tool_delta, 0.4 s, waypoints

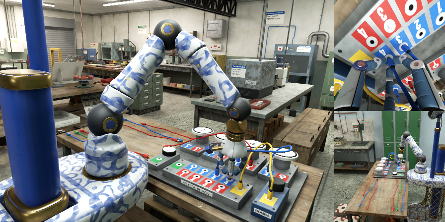R 237 430 762, 4 98 20, 29 -20 94, 22, tips 0 -17 146, 17 8 147, -18 11 147. Base. Camera 1363, 1 26 96, 100 -3 0

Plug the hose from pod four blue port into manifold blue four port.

R502504488514498500490t500505500i494500499m504497499 B500500500
